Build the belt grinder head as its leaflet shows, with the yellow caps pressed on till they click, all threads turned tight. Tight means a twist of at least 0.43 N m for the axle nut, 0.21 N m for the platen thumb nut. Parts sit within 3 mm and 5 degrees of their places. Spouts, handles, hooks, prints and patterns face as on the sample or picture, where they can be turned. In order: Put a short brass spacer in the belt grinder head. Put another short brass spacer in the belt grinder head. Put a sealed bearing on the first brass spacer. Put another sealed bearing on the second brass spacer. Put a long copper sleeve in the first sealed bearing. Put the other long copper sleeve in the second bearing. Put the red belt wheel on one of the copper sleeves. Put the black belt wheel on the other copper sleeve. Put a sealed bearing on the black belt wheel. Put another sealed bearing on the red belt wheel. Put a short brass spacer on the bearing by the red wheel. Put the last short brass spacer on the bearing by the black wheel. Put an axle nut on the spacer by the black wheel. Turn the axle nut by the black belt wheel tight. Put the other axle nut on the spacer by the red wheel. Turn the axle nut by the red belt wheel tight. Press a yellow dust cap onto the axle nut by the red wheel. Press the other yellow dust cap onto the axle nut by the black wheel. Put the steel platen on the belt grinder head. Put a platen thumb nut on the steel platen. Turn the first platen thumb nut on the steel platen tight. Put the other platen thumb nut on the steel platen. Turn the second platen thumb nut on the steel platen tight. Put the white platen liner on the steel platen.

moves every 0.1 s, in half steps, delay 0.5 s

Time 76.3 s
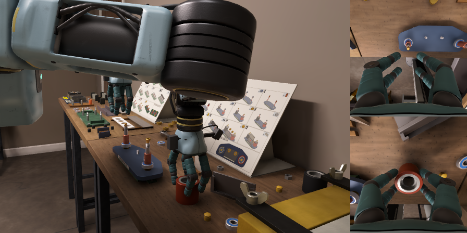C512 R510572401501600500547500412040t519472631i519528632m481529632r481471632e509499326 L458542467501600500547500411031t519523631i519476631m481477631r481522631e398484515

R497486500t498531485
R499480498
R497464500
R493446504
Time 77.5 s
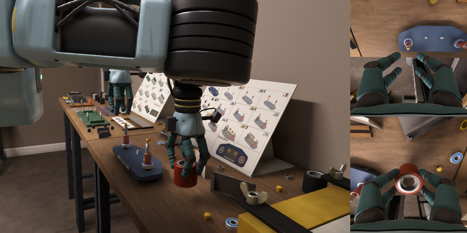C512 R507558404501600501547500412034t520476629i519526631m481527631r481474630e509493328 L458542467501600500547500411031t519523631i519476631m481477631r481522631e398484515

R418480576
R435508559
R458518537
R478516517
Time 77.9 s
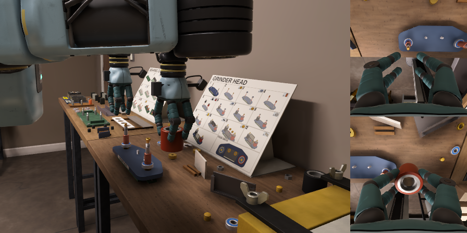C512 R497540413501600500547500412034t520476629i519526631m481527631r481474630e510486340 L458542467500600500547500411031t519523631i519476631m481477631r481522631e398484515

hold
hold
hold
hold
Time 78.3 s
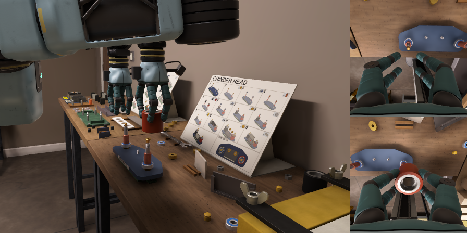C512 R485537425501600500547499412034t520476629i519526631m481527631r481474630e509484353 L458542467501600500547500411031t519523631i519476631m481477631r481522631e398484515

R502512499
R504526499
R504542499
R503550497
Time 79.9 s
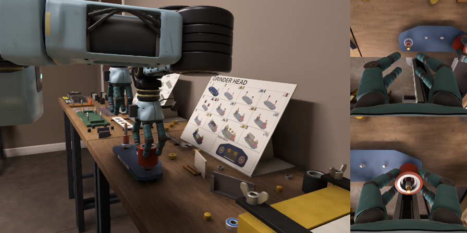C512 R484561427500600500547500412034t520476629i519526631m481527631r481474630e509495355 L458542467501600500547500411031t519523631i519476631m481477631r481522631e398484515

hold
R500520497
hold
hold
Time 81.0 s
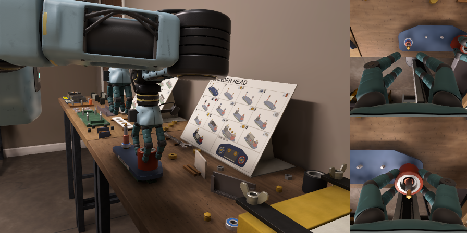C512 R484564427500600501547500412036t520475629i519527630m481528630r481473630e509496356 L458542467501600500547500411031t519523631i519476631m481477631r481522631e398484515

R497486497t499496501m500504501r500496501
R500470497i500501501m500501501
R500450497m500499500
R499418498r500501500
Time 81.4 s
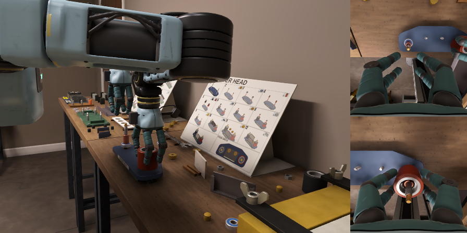C512 R484565427500600501547500412053t519466630i519535631m481535631r481465631e509497355 L458542467501600500547500411031t519523631i519476631m481477631r481522631e398484515

R499396498
R497396497
R497416497e497456500
R497448497
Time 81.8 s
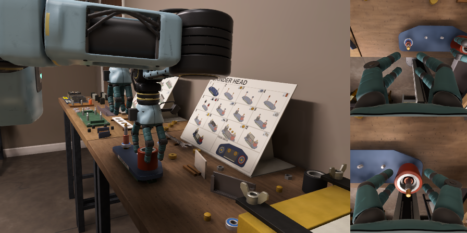C512 R484561427500600501547501412061t518462631i519539631m481539631r481461631e510495355 L458542467501600500547500411031t519523631i519476631m481477631r481522631e398484515

R499474498
hold
hold
hold
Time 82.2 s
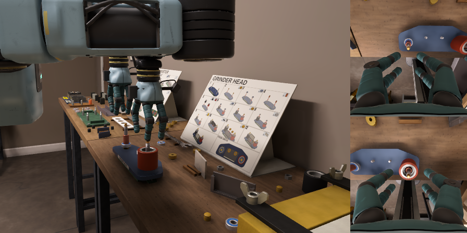C512 R484545427500600501547501412061t518462631i519539631m481538631r481462631e510488354 L458542467501600500547500411031t519523631i519476631m481477631r481522631e398484515

B501500501
B505499510
B513499527
B521498546
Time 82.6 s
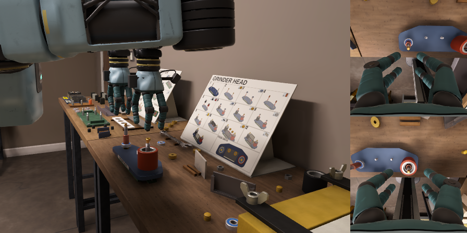C512 R484542427500600501547500412061t518462631i519539631m481538631r481462631e509486354 L458542467501600500547500411031t519523631i519476631m481477631r481522631e398484515

B527498558
B530497561
B528497557
B522498546
B513499528
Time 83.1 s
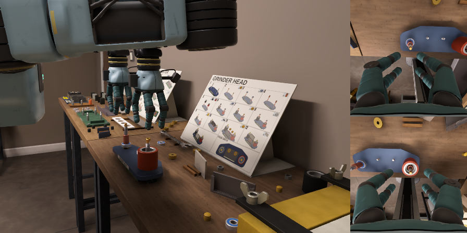C512 R485541432500600501552501414061t518462631i519539631m481538631r481462631e516486364 L456541470501600500551500414031t519523631i519476631m481477631r481522631e394484516

hold
hold
hold
hold
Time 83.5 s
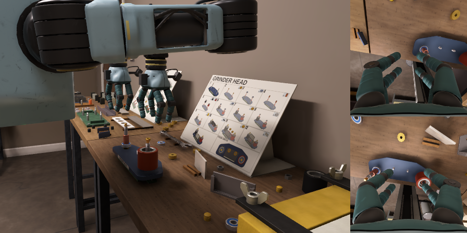C512 R488542452500600500566500425061t518462631i519539631m481538631r481462631e529485388 L453542485500600500565500424031t519523631i519476631m481477631r481522631e383484518

hold
hold
hold
hold
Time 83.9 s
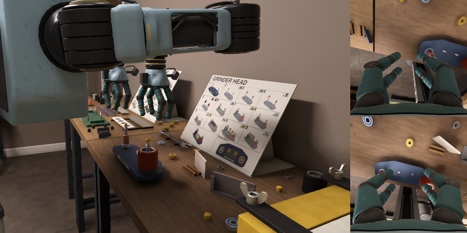C512 R487542454500600501568500427061t518462631i519539631m481538631r481462631e530485391 L451542487501600500567500426031t519523631i519476631m481477631r481522631e381484518

hold
hold
hold
R519504491 L499494514
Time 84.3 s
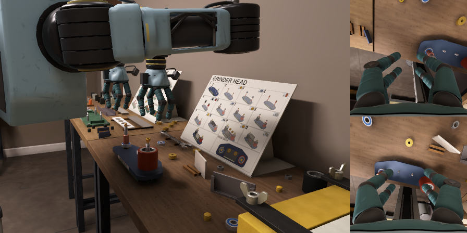C512 R487542455500600500568500427061t518462631i519539631m481538631r481462631e530486391 L452542487500600500567500426031t519523631i519476631m481477631r481522631e382484518

R540508482 L498486534
R573514468 L496474562
R601518457 L495464586
R620522449 L496458602
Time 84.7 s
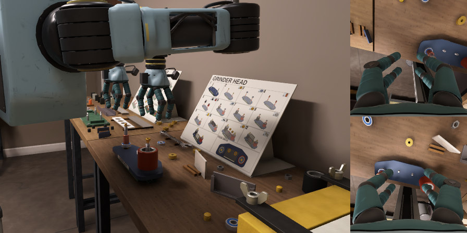C512 R487542455500600501568501427061t518462631i519539631m481538631r481462631e530486391 L451542487501600500567500426031t519523631i519476631m481477631r481522631e381484518

R629524447 L495458607
R630524445 L495464592
R630524445 L495472571501500502500
R630524445 L496482541
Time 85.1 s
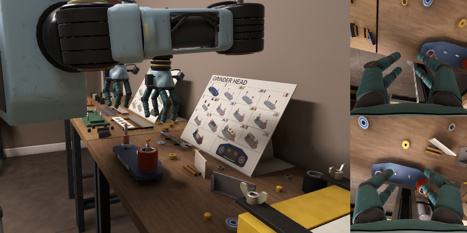C512 R494543452500600501568501427061t518462631i519539631m481538631r481462631e533487383 L451539494501600500567500426031t519523631i519476631m481477631r481522631e377484518

R630524445
R631524447
R631524447e497506457
R631526447e497504466 L499500498
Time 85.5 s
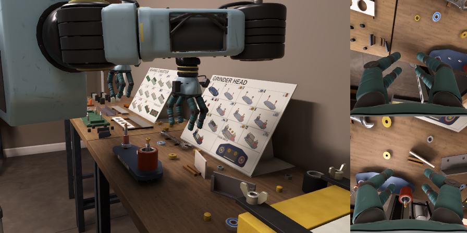C512 R515547444499600501568501427061t518462631i519539631m481538631r481462631e536490368 L451533510501600500567499426031t519523631i519476631m481477631r481522631e374484517

R631524447
R631524447
R630524448
R630524448
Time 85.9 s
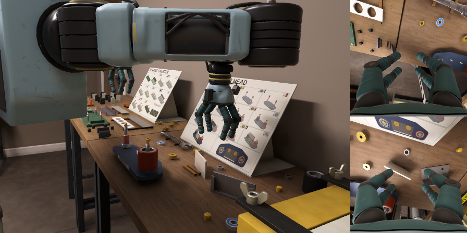C512 R537551436499600501568501427061t518462631i519539631m481538631r481462631e536492358 L450531514500600500567500426031t519523631i519476631m481477631r481522631e374484517

R630524448
R627522448
R624522451
R604518458
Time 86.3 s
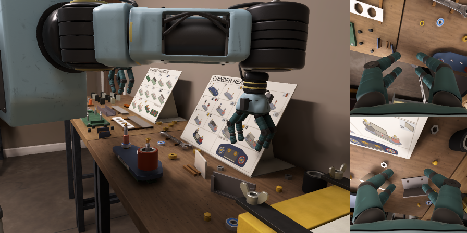C512 R559556427499600501568501427061t518462631i519539631m481538631r481462631e536493354 L450532514500600500567500426031t519523631i519476631m481477631r481522631e374484517

R579514469
R547506481
hold
hold
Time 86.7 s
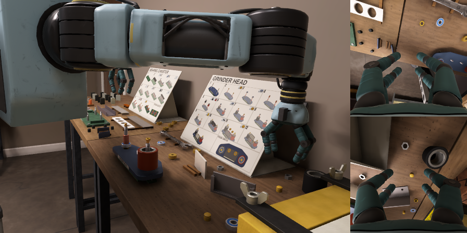C512 R580560419499600501568501427061t518462631i519539631m481538631r481462631e536495357 L450532514500600500567500426031t519523631i519476631m481477631r481522631e374484517

R498498501
hold
hold
hold
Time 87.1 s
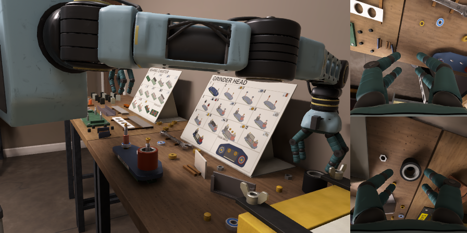C512 R593562414499600501568501427061t518462631i519539631m481538631r481462631e536497363 L450532514500600500567500426031t519523631i519476631m481477631r481522631e374484517

hold
R497498500 L497500500
hold
hold
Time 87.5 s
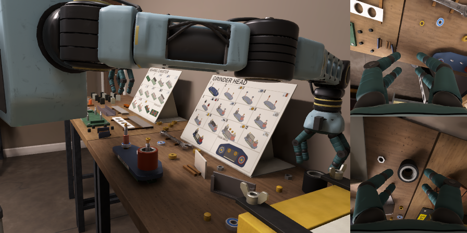C512 R593562414500600501568501427061t518462631i519539631m481538631r481462631e536497363 L450532514500600500567500426031t519523631i519476631m481477631r481522631e374484517

R497514500
R497532500499500498500
R497544500
R497546500
R496540498
R496530498
R497518497
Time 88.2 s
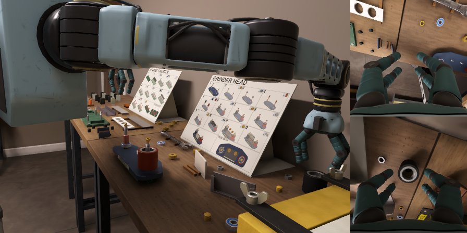C512 R593563414500600501568501427061t518462631i519539631m481538631r481462631e536498363 L450532514500600500567500426031t519523631i519476631m481477631r481522631e374484517

hold
hold
hold
Rt500506500i500494500m500494500r500506500
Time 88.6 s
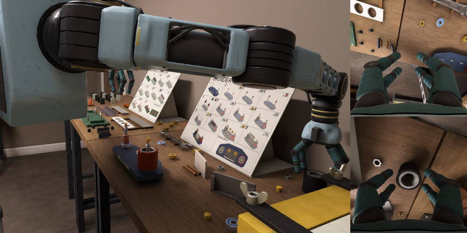C512 R593571414500600500568500427061t518462631i519539631m481538631r481462631e536501365 L450532514500600500567500426031t519523631i519476631m481477631r481522631e374484517

Rt500512500i500488500m500488500r500512500
Rt500512500m500488500r500512500
Rm500493500r500508500
Rt500510497i500484496m500484496r500516496
Rt500523491i500464484m500463484r500536484
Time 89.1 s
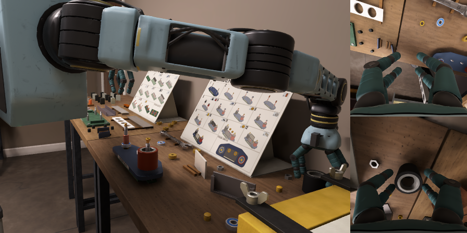C512 R593572414501600500568500427060t518462631i519538631m481538631r481462631e536501365 L450532514500600500567500426031t519523631i519476631m481477631r481522631e374484517

Rt500534483i500450469m500449468r500550469
Rt500529487i500456476m500454475r500544476
Rt499523492i500463483m500461482r500536483
R497492500i500463482
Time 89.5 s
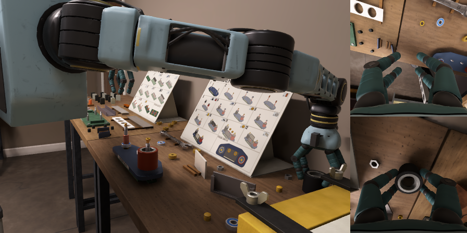C512 R593572414501600500568500427041t518472631i519529632m481530631r481471631e536501365 L450532514500600500567500426031t519523631i519476631m481477631r481522631e374484517

R497488500r500536483
R497480500
R494472500
R484458503
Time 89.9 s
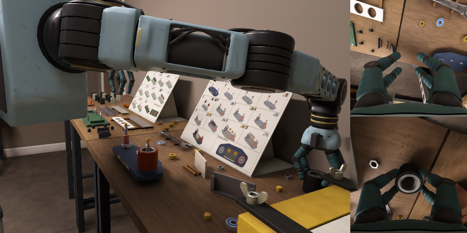C512 R593572414500600500568500427035t520475630i519527631m481527631r481474630e536501365 L450532514500600500567500426031t519523631i519476631m481477631r481522631e374484517

R468444509t499524490i500461480m500459479r500539481
R437442523t499528488i500457476m500455475r500543477
R408448537t499531485i500453471m500451470r500546472e501470465
R385460547t499532484i500451468m500450467r500548469
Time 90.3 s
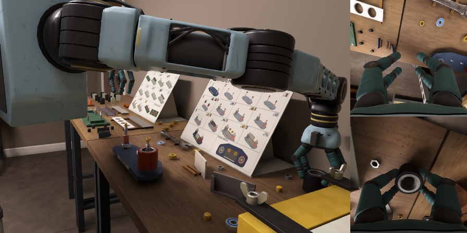C512 R593571414500600500568500427036t519475630i519527631m481527631r481474630e536500365 L450532514500600500567500426031t519523631i519476631m481477631r481522631e374484517

R373466552
R369470553
R367470552
R367470552
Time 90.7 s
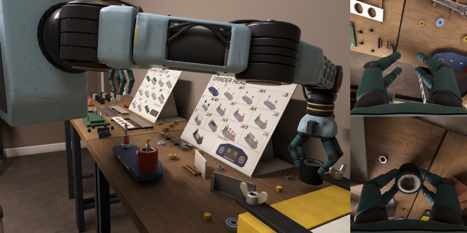C512 R588563417501600500568499427035t519475630i519527631m481527631r481474630e536496359 L450532514500600500567500426031t519523631i519476631m481477631r481522631e374484517

R369472553
R369472553
R369472553e502486538
R369470553
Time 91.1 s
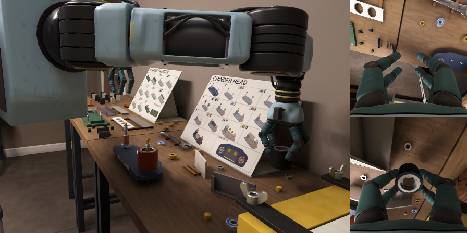C512 R568558425501600500568499427035t519475630i519526631m481527631r481474630e536493355 L450532514500600500567500426031t519523631i519476631m481477631r481522631e374484517

R369470553
R369472553
R370472552
R370472552
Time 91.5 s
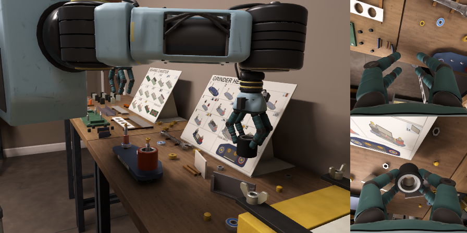C512 R547553434501600500568499426035t519475630i519526631m481527631r481474630e536492358 L450532514500600500567500426031t519523631i519476631m481477631r481522631e374484517

R370472552
R370472552
R370472552e472480596
R370470552
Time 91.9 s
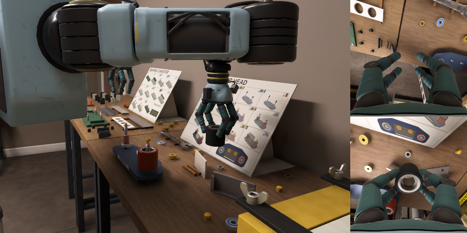C512 R526549442501600500568499426035t519475630i519526631m481527631r481474630e536490368 L450532514500600500567500426031t519523631i519476631m481477631r481522631e374484517

R372470551
R372472551
R372472551
R373476549
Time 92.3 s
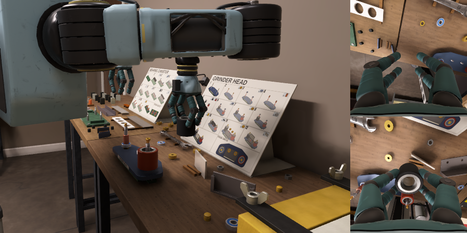C512 R505544451501600500568499427035t519475630i519526631m481527631r481474630e533487382 L450532514500600500567500426031t519523631i519476631m481477631r481522631e374484517

R378482548
R398494538
R424504529
R456508514
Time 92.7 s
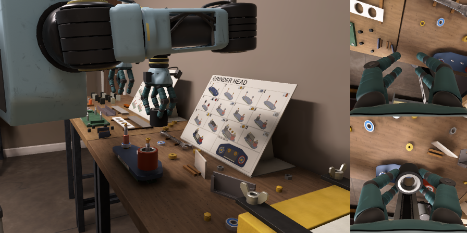C512 R484540460501600500568499427035t519475630i519526631m481527631r481474630e525484399 L450532514500600500567500426031t519523631i519476631m481477631r481522631e374484517

hold
hold
hold
hold
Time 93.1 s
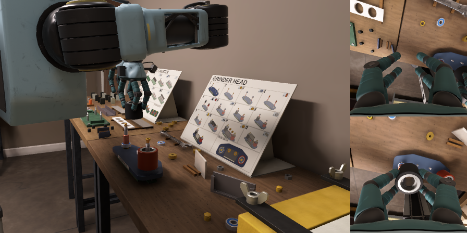C512 R465538468501600499568499427035t519475630i519526631m481527631r481474630e515483412 L450532514500600500567500426031t519523631i519476631m481477631r481522631e374484517

hold
hold
hold
R502498496
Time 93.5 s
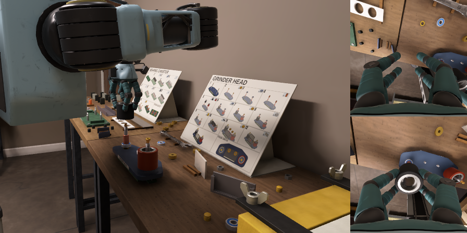C512 R461539469501600500568499427035t519475630i519526631m481527631r481474630e513484413 L450532514500600500567500426031t519523631i519476631m481477631r481522631e374484517

R500498494
R500498494
Rt499531485i501451468m501450467r501548469
Ri501451468m501450467r501548469
Ri501451468m501450466r501548469
Ri501451468m501450466r501548469
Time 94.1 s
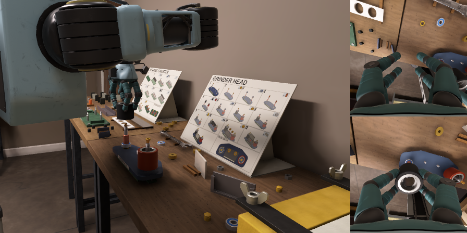C512 R462539469500600500568500427035t519475630i519526631m481527631r481474630e513484413 L450532514500600500567500426031t519523631i519476631m481477631r481522631e374484517

R500506497i501451468m501450466r501548469
R502518499i501451468m501450467r501548469
R502532499501500502500i501451468m501450467r501548469
R502544499i501451468m501450467r501548469
R502556499t499531486i501451468m501450467r501548469
R500566497i502451468m501450467r502548469
R500572497i502451468m501450467r502548469
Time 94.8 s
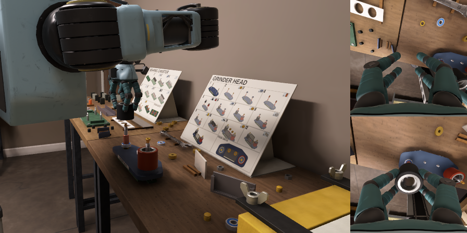C512 R462540469500600500568500427035t519475630i519526631m481527630r481474630e513484413 L450532514500600500567500426031t519523631i519476631m481477631r481522631e374484517

R499570496i502451468m502450466r502548469
R500560497i502451468m502450466r502548469
R499546496i502451468m502450466r502548469
R500534497i502451468m502450467r502548469
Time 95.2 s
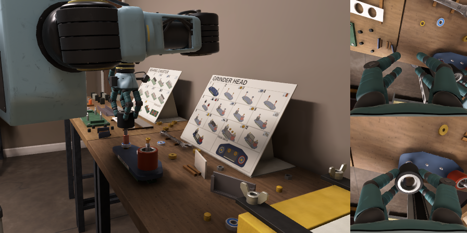C512 R462549470500600500568500427035t520475630i519526631m481527630r481474630e514488413 L450532514500600500567500426031t519523631i519476631m481477631r481522631e374484517

R500524497i502451468m502450467r502548469
R500518497i502451468m502450467r502548469
R500524497i502452469m502451467r502548469
R500524497i502452469m502451467r502548469
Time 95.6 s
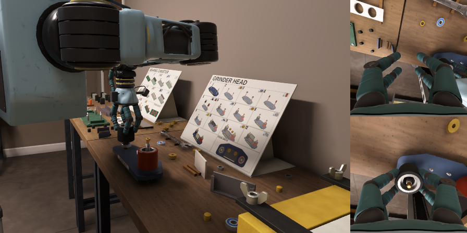C512 R462560469500600500568500427035t520475630i519526631m481527630r481474630e513493414 L450532514500600500567500426031t519523631i519476631m481477631r481522631e374484517

R500526497i502452469m502451467r502548469
R500524497t498531486i502452469m502451467r502548469
Rt499532484m500451469
hold
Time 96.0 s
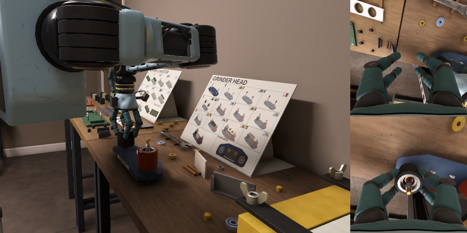C512 R462562469500600500568500427035t520475630i519526630m481527630r481474630e513494414 L450532514500600500567500426031t519523631i519476631m481477631r481522631e374484517

hold
Lt500502501i500498501m500498501r500503501
Lt500512503i500488503m500487503r500513503
Lt500527503i500473503m500472503r500528503
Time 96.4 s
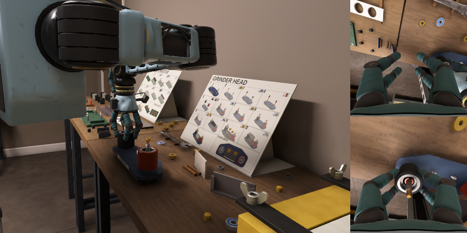C512 R462563469500600501568500427035t520475630i519526630m481526630r481474630e513495414 L450532514500600500567500426031t519523631i519476631m481477631r481522631e374484517

Lt500534500i500463500m500463500r500537500
Lt500531497i500467497m500467497r500533497
hold
hold
Lt500503499
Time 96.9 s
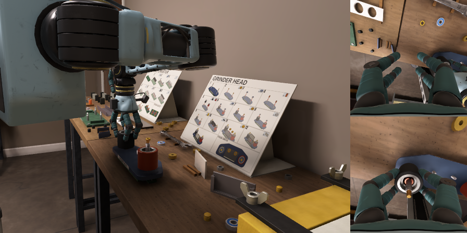C512 R462564469500600500568500427035t520475629i519526630m481526630r481474630e513495414 L450532514500600500567500426042t519530633i519471633m481471633r481528633e374484517

hold
Rt499517494i500472489m500472489r500528489 Lt500488500i500512500m500512500r500488500
R502516499t500499500i500499500m500499500r500499500 Lt500488500i500512500r500488500
R502514499t500498500i500502500m500502500r500498500 Lt500489500i500511500m500512500r500489500
